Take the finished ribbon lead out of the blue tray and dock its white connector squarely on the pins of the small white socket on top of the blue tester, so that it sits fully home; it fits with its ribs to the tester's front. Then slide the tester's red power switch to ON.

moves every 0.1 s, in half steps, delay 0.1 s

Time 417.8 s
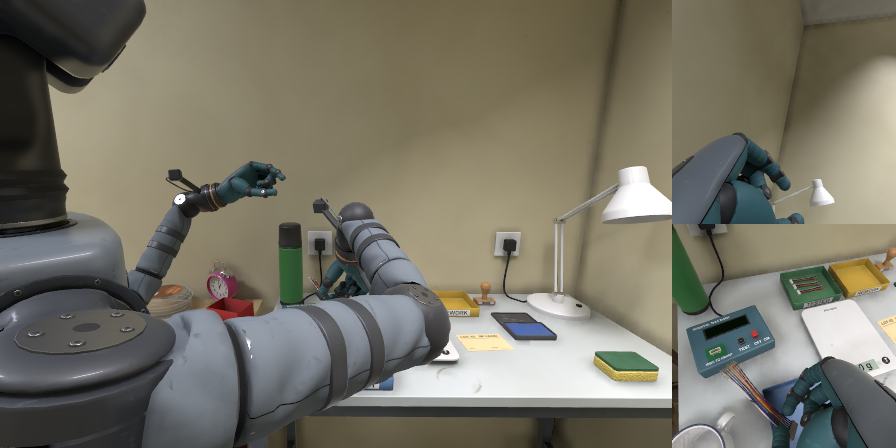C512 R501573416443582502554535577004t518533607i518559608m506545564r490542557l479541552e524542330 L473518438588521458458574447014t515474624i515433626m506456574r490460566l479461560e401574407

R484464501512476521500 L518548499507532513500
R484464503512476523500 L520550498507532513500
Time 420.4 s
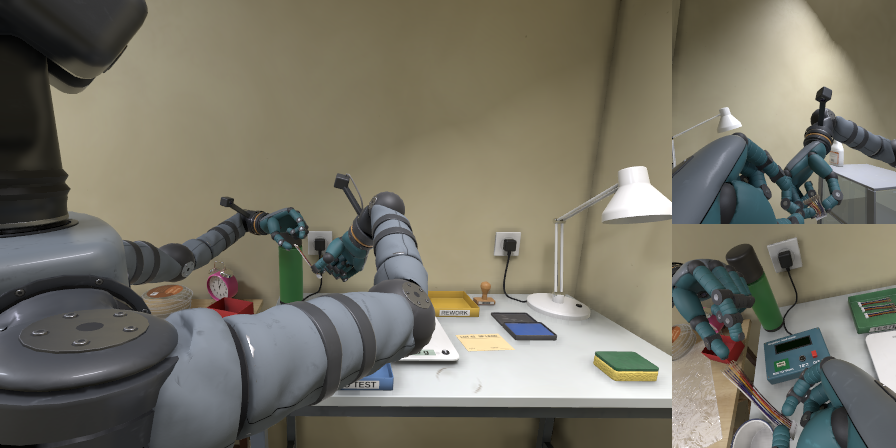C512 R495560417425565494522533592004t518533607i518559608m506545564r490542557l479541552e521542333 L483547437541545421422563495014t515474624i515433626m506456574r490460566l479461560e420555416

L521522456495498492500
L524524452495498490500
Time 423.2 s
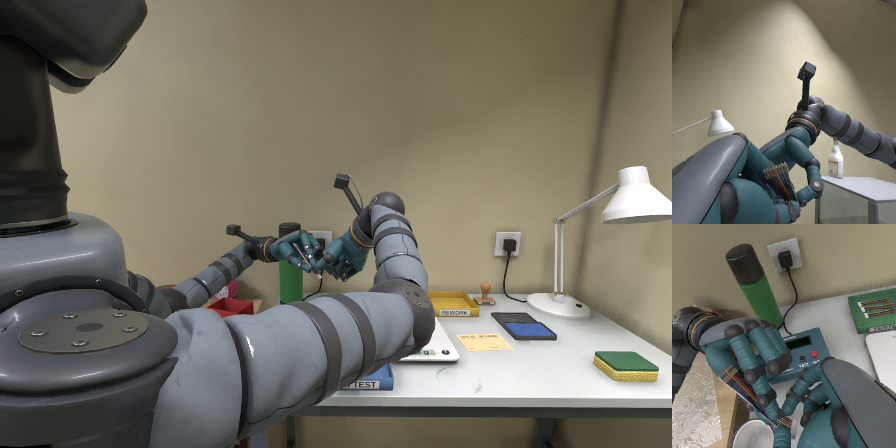C512 R495560417425565494522533592004t517533607i519559608m506545564r490542557l479541552e521542333 L492556420546537420428568490000t515461625i517447626m506456574r490460566l479461560e420574406

Lt501492496i501508497m500500497r500500497l500500498
Lt501490496l501500497
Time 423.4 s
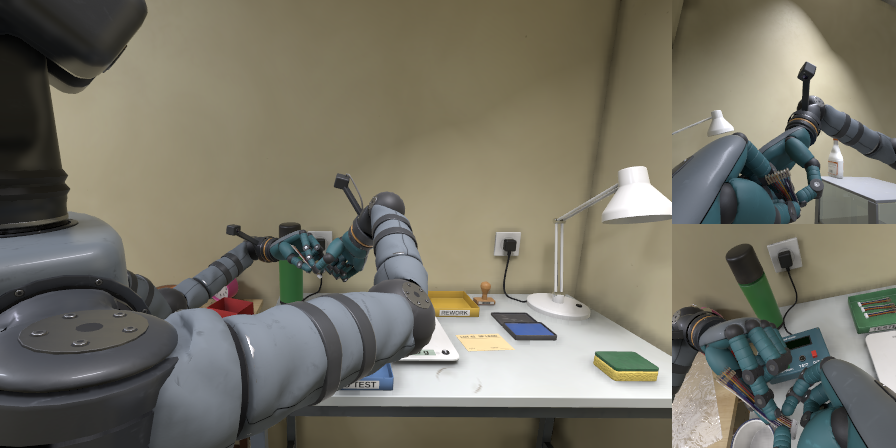C512 R495560417425565494522533592004t517533607i519559608m506545564r490542557l479541552e521542333 L492556420546537420428568490000t515463625i517450625m506456573r490460566l478461559e420574406

Lt501488496i501505498m500500497r500500497
Lt501489497m500500497r500500497l501499497
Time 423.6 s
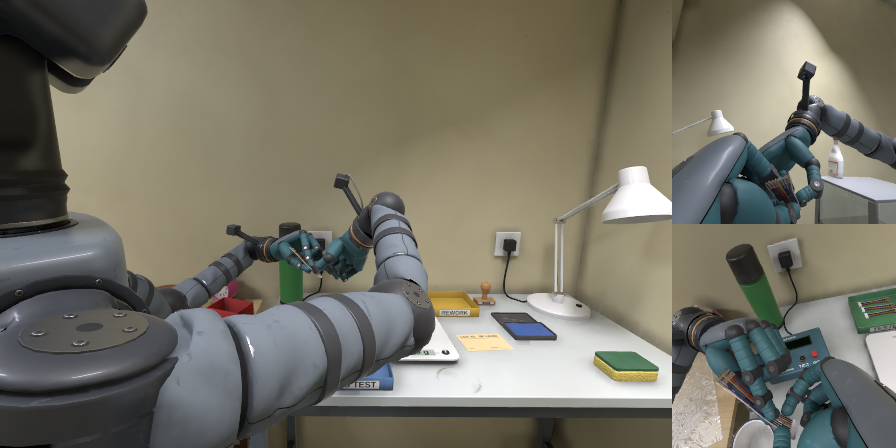C512 R495560417425565494522533592004t517533607i519559608m506545564r490542557l479541552e521542333 L493556420547537420428568490000t515463625i517451625m506456571r490460563l479461557e420574405

Rt500502499i500498499 Lm500500497r500500497
Rt501500500i500499500
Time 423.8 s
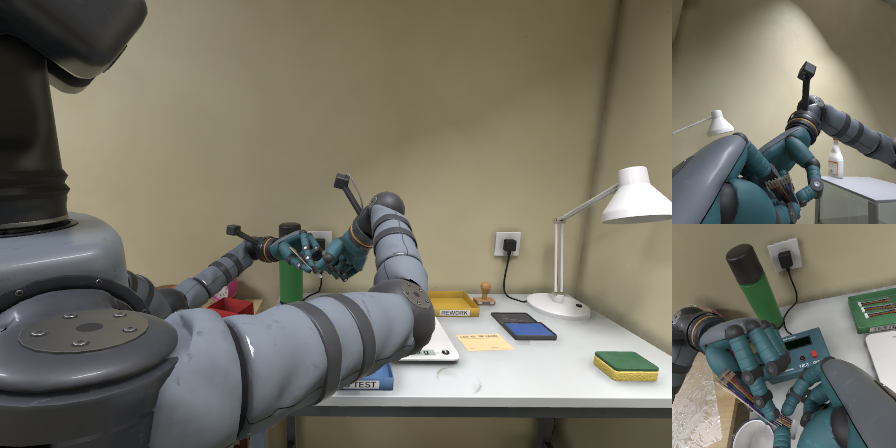C512 R495560417425565494522533592004t517533607i518559608m506545564r490542557l479541552e521542333 L493556420547537420428568490000t515463625i517451625m506456569r490460561l479460555e420574405

Rt500499500i500501500 Lm500500497r500500497l500500498
Rt500498500i500502500
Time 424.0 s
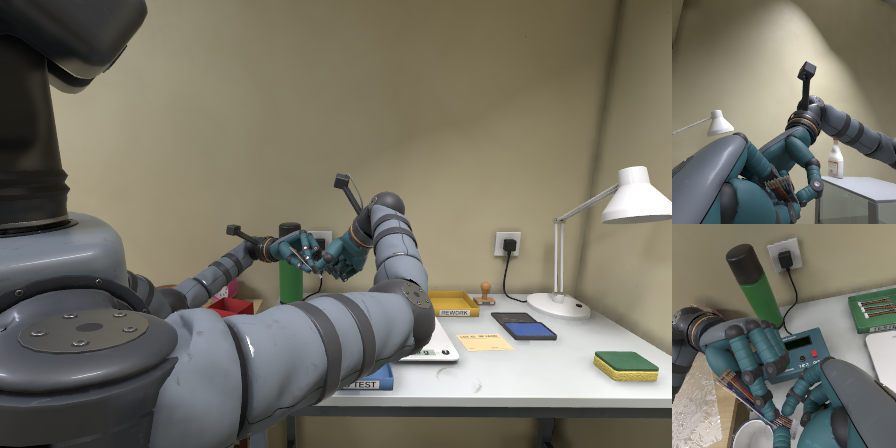C512 R495560417425565494522533592004t517533607i518559608m506545564r490542557l479541552e521542333 L492556420546537420428568490000t515463625i517451625m506456568r490460560l479460555e420574405

Rt500497500i500503500 Lm500500497r500499497l500500498
Rt500493500i499508500m500499504r500500502l500499502
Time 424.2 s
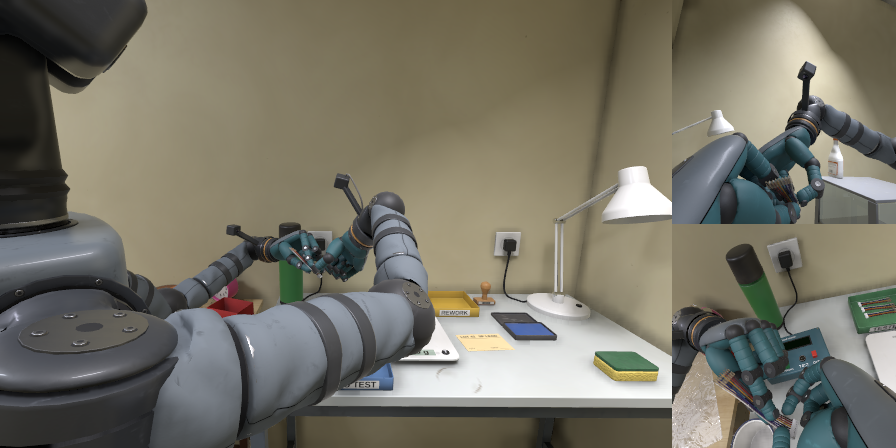C512 R495560417425565494522533592007t517531607i518561608m506545564r490542557l479541552e521542333 L492556420546537420428568490000t515463625i517451625m506456566r491460558l479460553e420574405

Rt500495500m500500506r500500504l500499503 Li501504499m500500497l500499498
Rm500500506r500500504l500499503 Lt502489497m500499498r499499499
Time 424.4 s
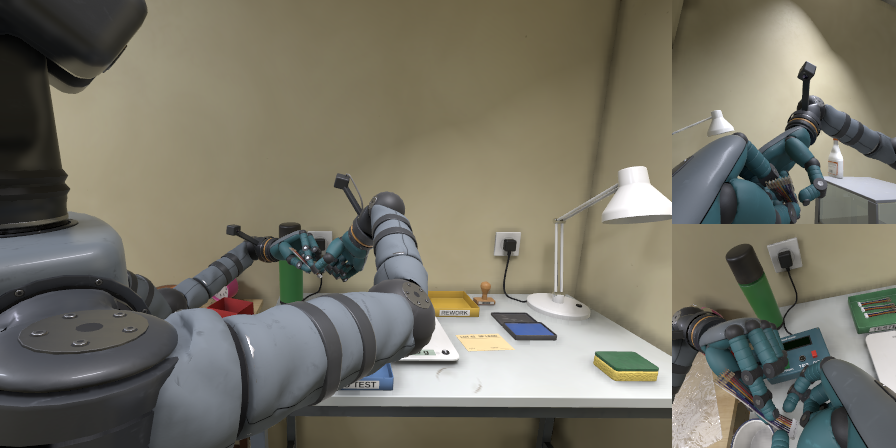C512 R495560417425565494522533592012t517527607i518565608m506544567r490542559l478540553e521542333 L492556420546537420428568490000t515463625i517451625m506456565r491459558l479460553e420574405

Rm500500505r500498506
Rm500499504r500498504l500500502
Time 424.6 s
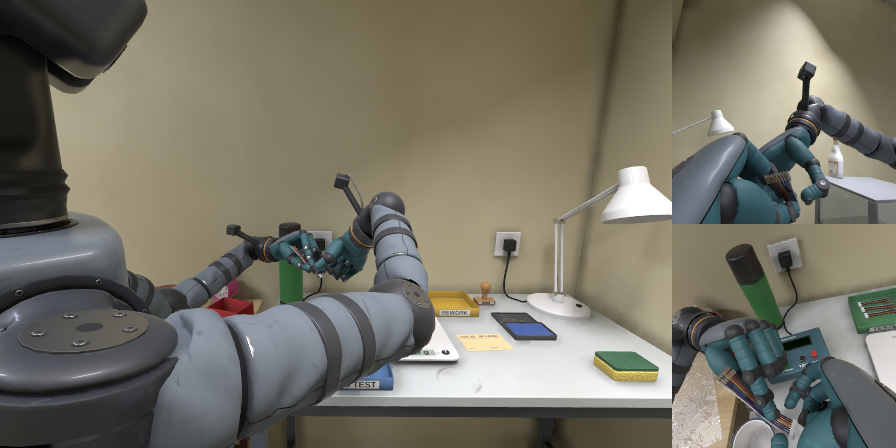C512 R495560417425565494522533592015t517526607i518567608m506544571r490542561l478540555e521542333 L492556420546537420428568490000t515461625i517449626m506456563r490459557l478459552e420574406

R502500496r500499503 Li501507497m500499499r500499499l500499499
R507500493l500500502
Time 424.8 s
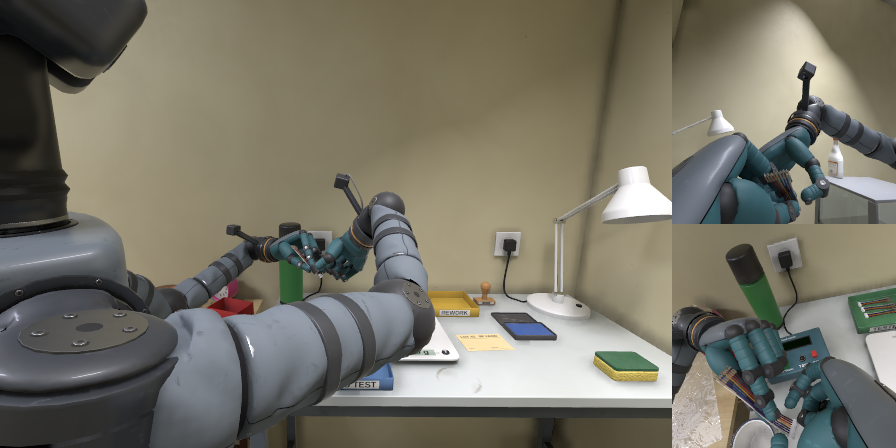C512 R495560417425565494522533592014t517526607i517568608m506543573r490540565l478540557e521542333 L492556420546537420428568490000t515461625i517449626m506455563r490458557l478459551e420574406

R519500488r500500501
R533502485l500500502
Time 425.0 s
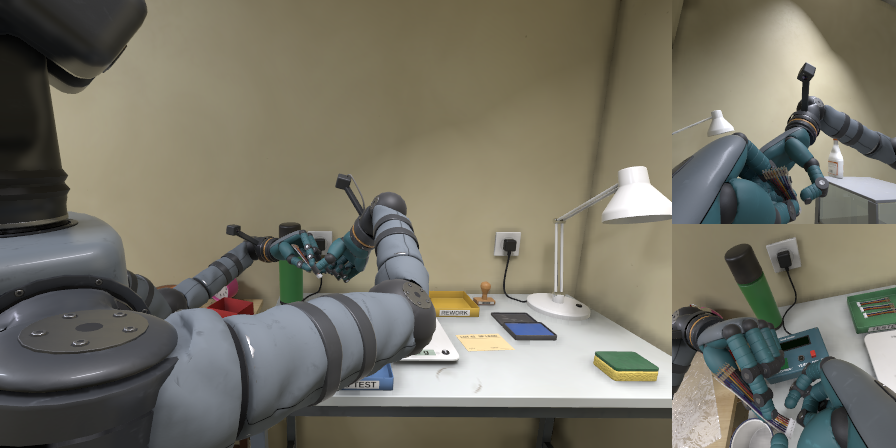C512 R497560416425565494521533592014t517526607i517568608m506543574r490541565l478540558e522542333 L492556420546537420428568490000t515460624i518448626m506454562r490458556l478458551e420574406

R543502484
R551502484l501500501
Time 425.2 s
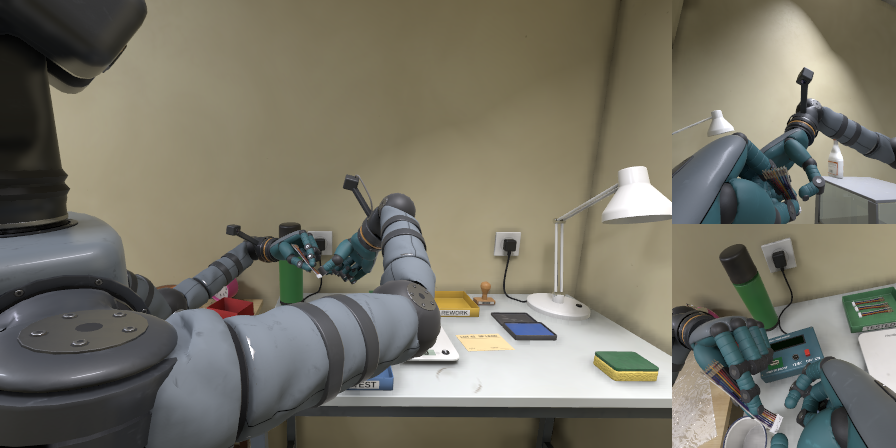C512 R500561415425565494522533592014t517526607i517568608m506543574r490540566l478540559e522542332 L492556420546537420428568490000t515460624i518448626m506454562r490458556l478458551e420574406

R549508490504502498500l501499501 L498500498500498500500
R538522501508506497500 L498502500498496502500
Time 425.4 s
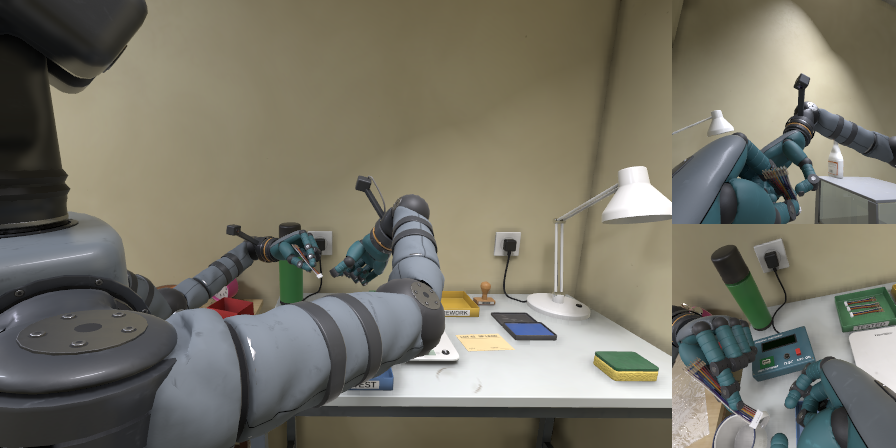C512 R507562414425566495522532592014t517526607i517568608m506543574r490540566l479539559e523541331 L492556421547537420428568489000t515460624i518448626m506454562r490458556l478458551e420574405

R523544510512510497500 L496504502496490506500
R508566521516512497500 L493508509497482510500
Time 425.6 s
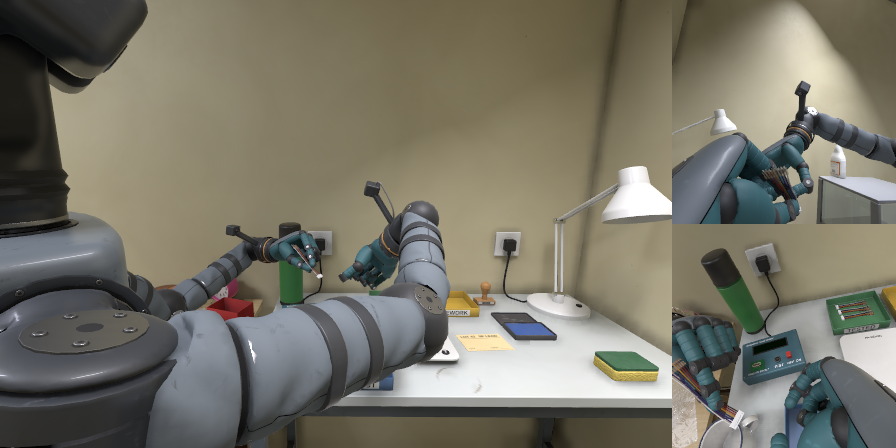C512 R510566416425567500526528592014t517526607i517568608m506543574r490540566l479539560e524544330 L492557421549537421426566486000t515460624i518448626m506454562r490458556l478458551e418575405

R494580529520514494500 L491510513497476512500e463514493
R488586531522516494500 L491514515495472514500
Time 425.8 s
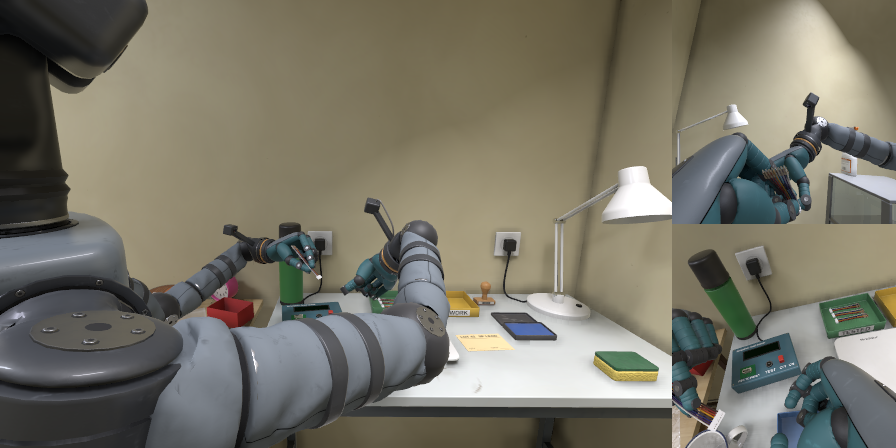C512 R510573419426567506529523593014t517526607i517568608m506543574r490540566l479539560e524547329 L492558423553538424425564480000t515460624i518448626m506454562r490458556l478458551e416576404

R488582529520516496500 L491516517493470517500
R490572527518514497500 L491514517493468517500
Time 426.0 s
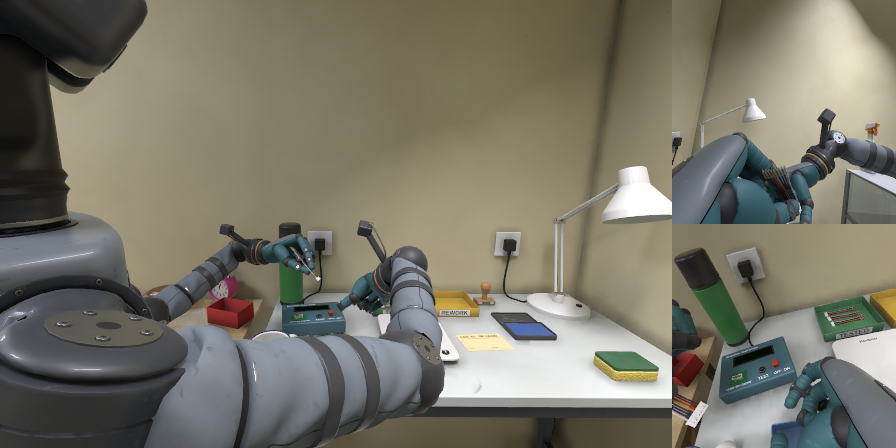C512 R509585424429568518537514592014t517526607i517568608m506543574r490540566l479539560e521557327 L491560426560541431424557468000t515460624i518448626m506454562r490458556l478458551e409579403

R494556521514512497500 L491514517493468517500
R495536512508508497500 L491514517493470517500
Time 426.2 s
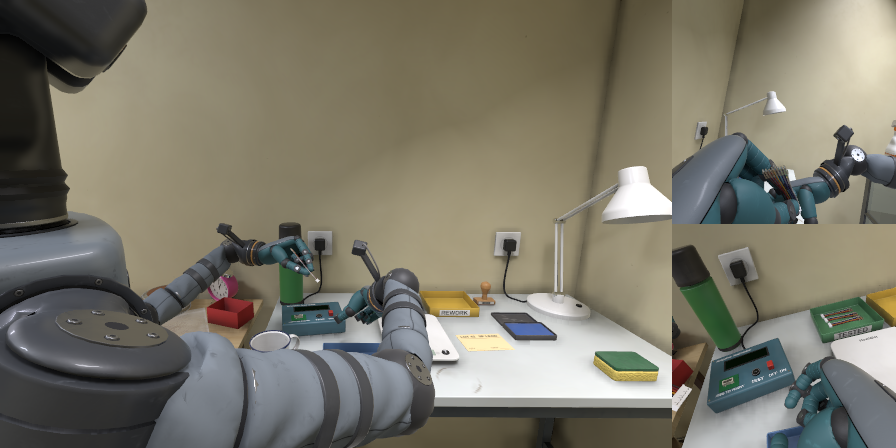C512 R508590427430568524540509591014t517526607i517568608m506543574r490540566l479539560e520559327 L490561428564542436425553460000t515460624i518448626m506454562r490458556l478458551e406580402

R496518504506504500500 L491514515493470517500t503492497i500508497r500499500
R498506498 L491514517493470517500
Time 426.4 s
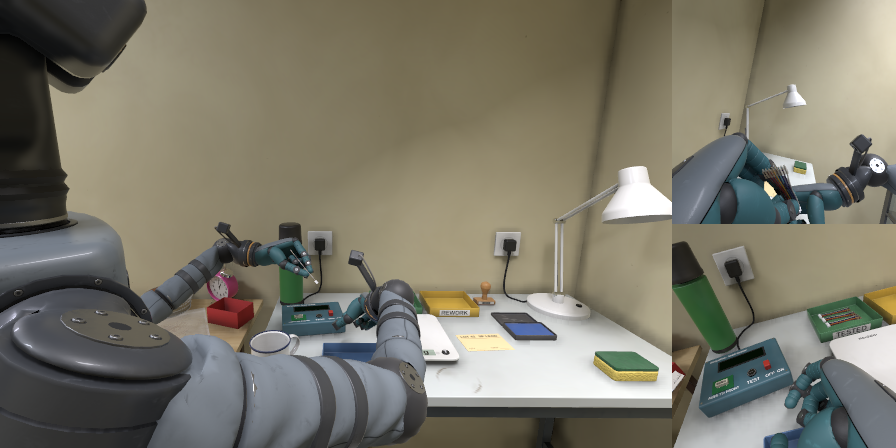C512 R508593428431568527542507590014t517526607i517568608m506543574r490540566l479539560e519562327 L490563430568545442427547450000t515460624i518448626m506454562r490458556l478458551e402581400

R500500496 L491514517495470516500
L493514515495470516500
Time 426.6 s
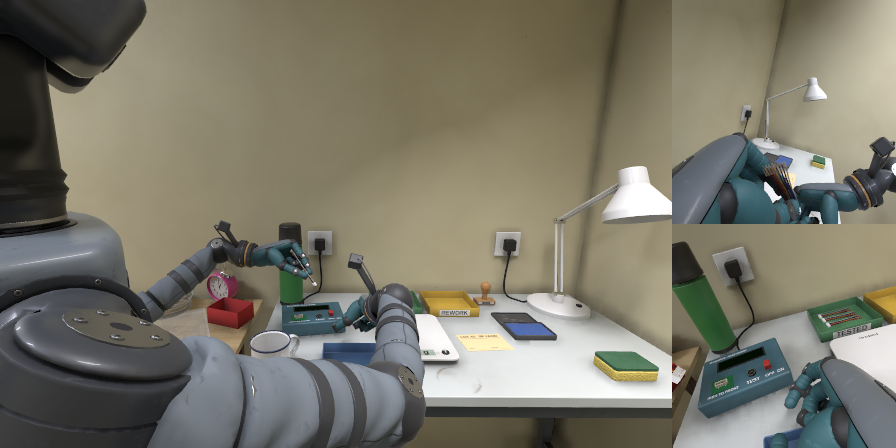C512 R508594428431567528542506590014t517526607i517568608m506543574r490540566l479539560e518563327 L489565433572549451432539438000t515460624i517448625m506454562r490457556l478458551e396581399

L493514515493468517500
L493514517493468517500
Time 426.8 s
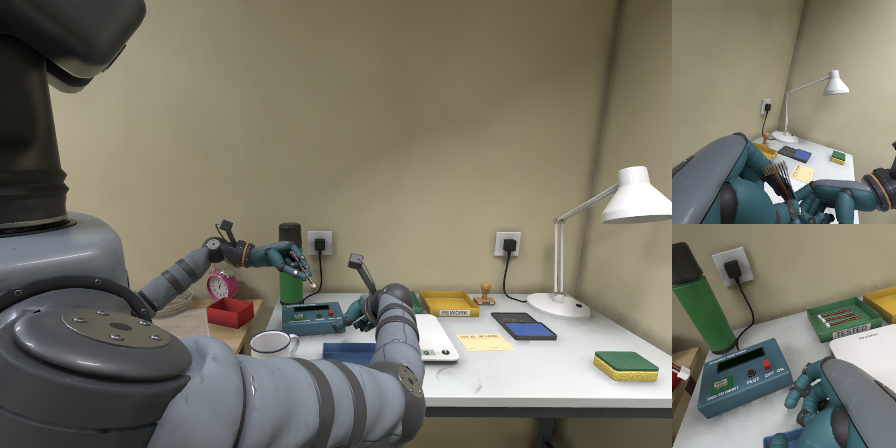C512 R508594428431567528542506590014t517526607i517568608m506543574r490540566l479539560e518563327 L488567435574553459437533429000t515460624i517448625m506454562r490457556l478458551e392581399

L493514517493470517500
L493514517493470517500
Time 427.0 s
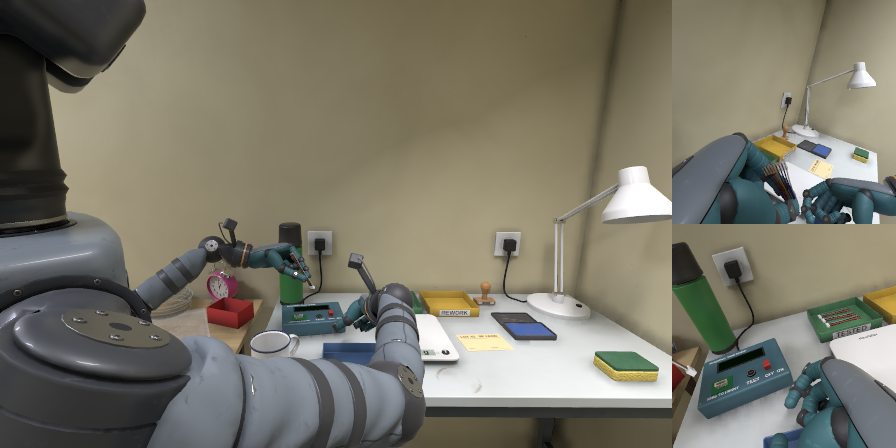C512 R508594428431567528542506590014t517526607i517568608m506543574r490540566l479539560e518563327 L487569438575557466444528422000t515460624i517448625m506454562r490457556l478458551e390580399

L493514517493470519500
L493514517493470519500
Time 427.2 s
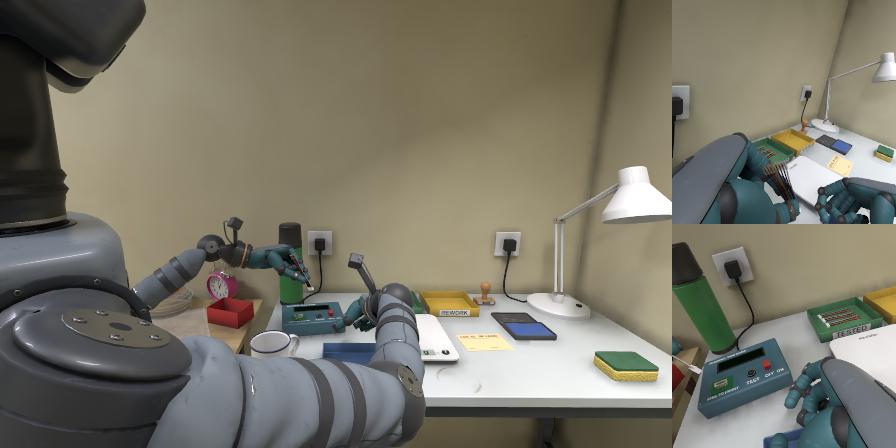C512 R508594428431567528542506590014t517526607i517568608m506543574r490540566l479539560e518563327 L487571440575560472450524417000t515460624i517448625m506454562r490457556l478458551e390580399

L493512517493468517500
L495514516493468517500
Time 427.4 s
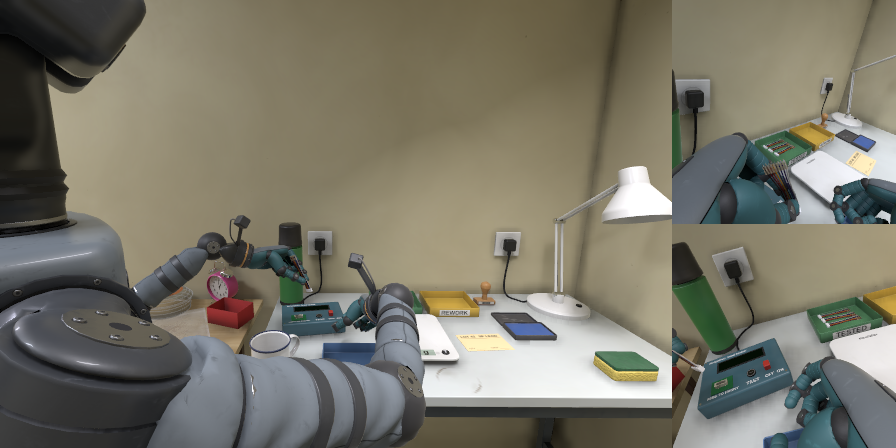C512 R508594428431567528542506590014t517526607i517568608m506543574r490540566l479539560e518563327 L486573443573565481461517409000t515460624i517448625m506454562r490457556l478458551e391580399

L495514516495470516500
L493514517495470516500
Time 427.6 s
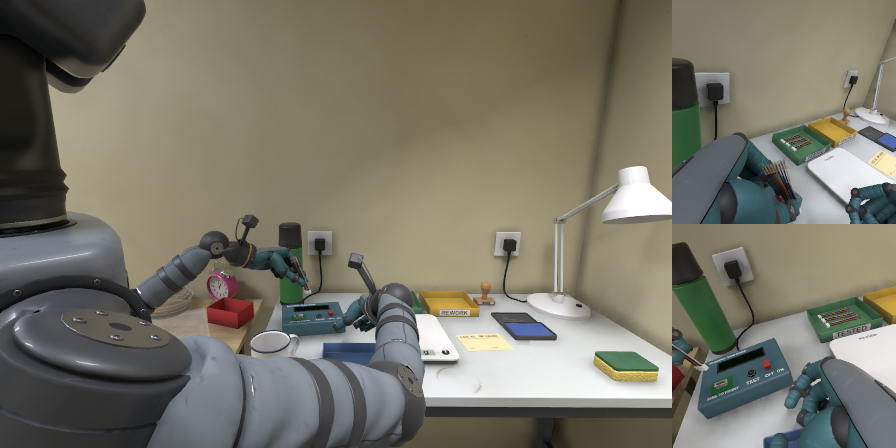C512 R508594428431567528542506590014t517526607i517568608m506543574r490540566l479539560e518563327 L485575445571570488471513405000t515460624i517448625m506454562r490457556l478458551e393581399

L493514519493468517500
L495512518493468517500
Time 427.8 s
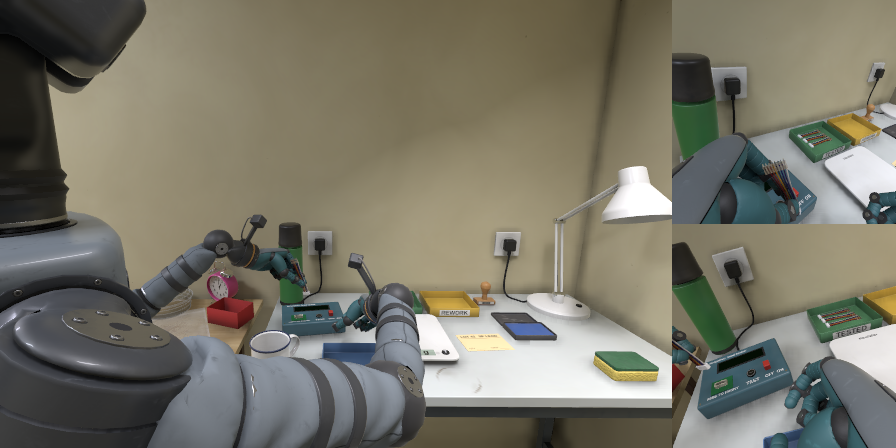C512 R508594428431567528542506590014t517526607i517568608m506543574r490540566l479539560e518563327 L484576447568573493479510403000t515460624i517448625m506454562r490457556l478458551e395581399

L495514518493470519500
L495514516493470519500
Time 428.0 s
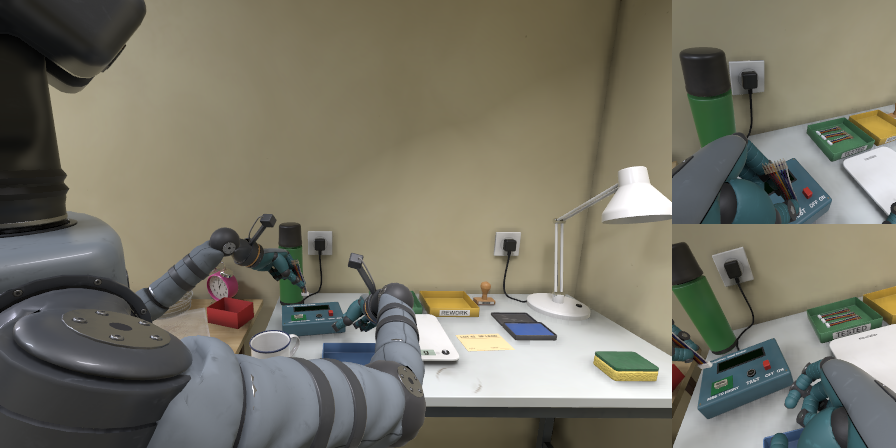C512 R508594428431567528542506590014t517526607i517568608m506543574r490540566l479539560e518563327 L484579450563578500493505400000t516460624i517448625m506454562r490457556l478458551e401580401

L495512516495470516500
L495514518495470516500
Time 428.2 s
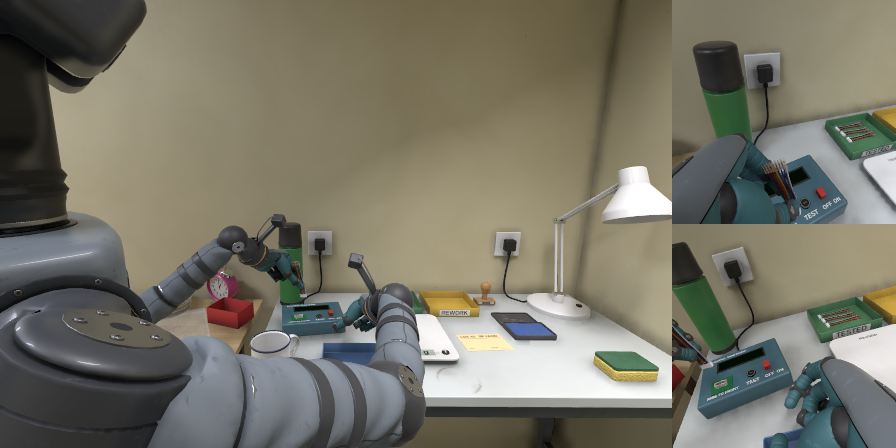C512 R508594428431567528542506590014t517526607i517568608m506543574r490540566l479539560e518563327 L483580453557582505505503400000t516460624i517448625m506454562r490457556l478458551e405580402

L495514516493470517500
L497516514495472514500
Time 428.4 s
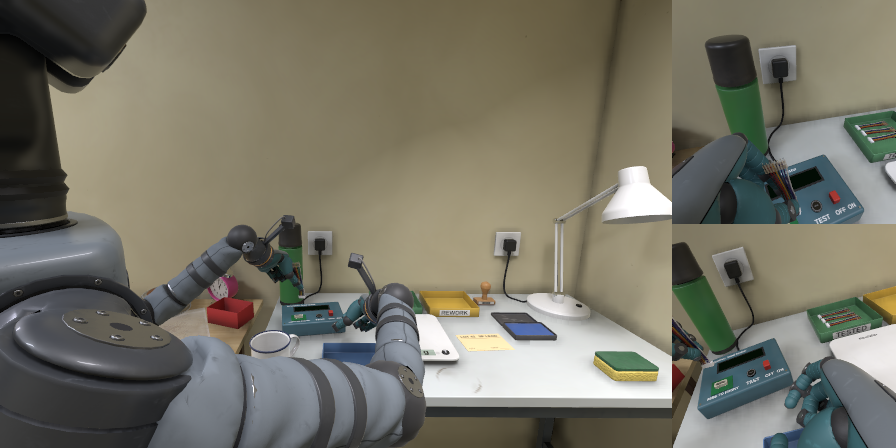C512 R508594428431567528542506590014t517526607i517568608m506543574r490540566l479539560e518563327 L482582455551586510516501401000t516460624i517448625m506454562r490457556l478458551e410579403

L499522512497478512500
L499528508497486510500
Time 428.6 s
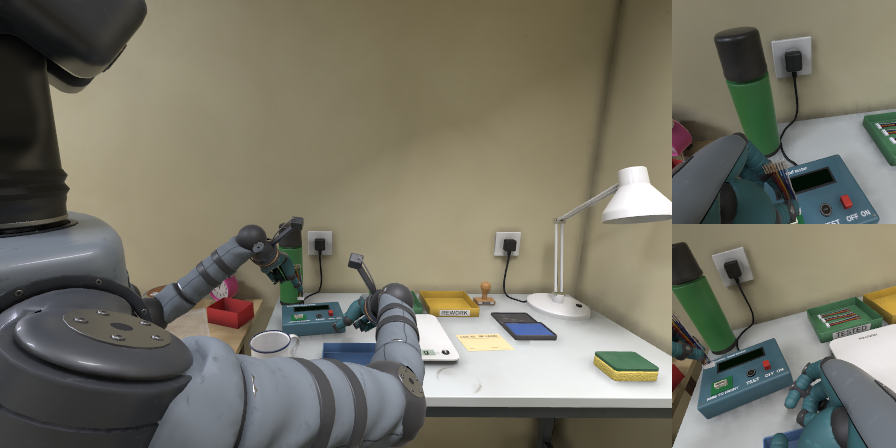C512 R508594428431567528542506590014t517526607i517568608m506543574r490540566l479539560e518563327 L482584457547587512523501403000t516460624i517448625m506454562r490457556l478458551e412579403

L498530502498492506500
L498530500
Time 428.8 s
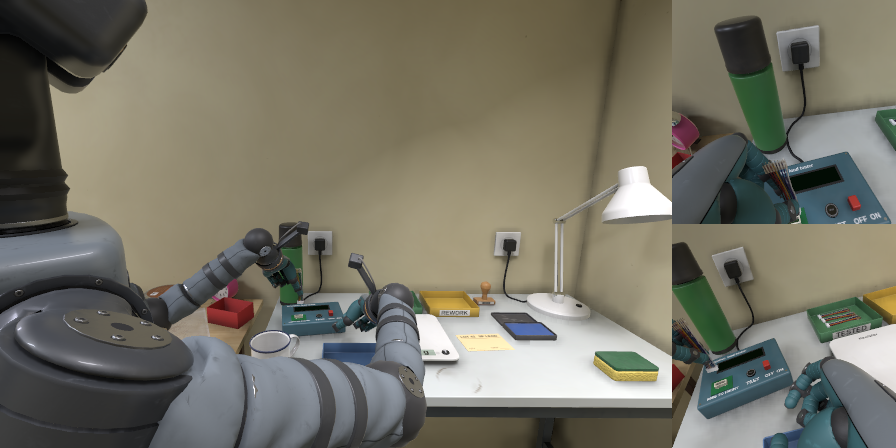C512 R508594428431567528542506590014t517526607i517568608m506543574r490540566l479539560e518563327 L482588458543589513528501404000t516460624i517448625m506454562r490457556l478458551e414579402

L500526498
L500518496t501491497e496502500
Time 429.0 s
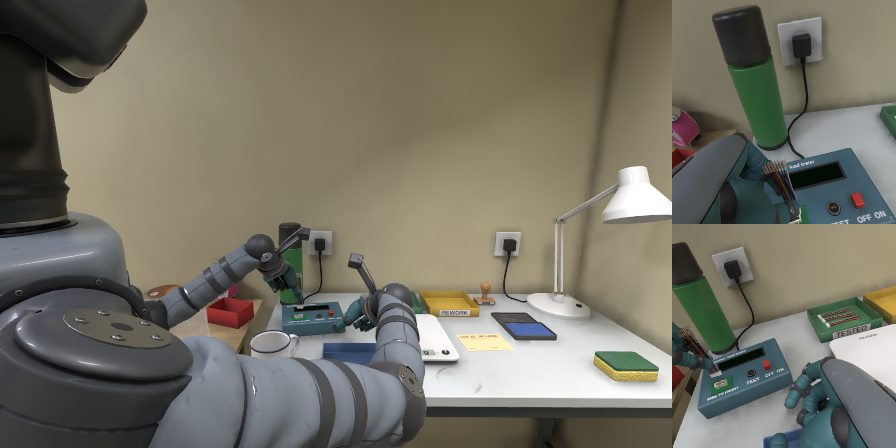C512 R508594428431567528542506590014t517526607i517568608m506543574r490540566l479539560e518563327 L482591458543589514529501404000t516460624i517448625m506454562r490457556l478458551e413579402

L500508496
hold
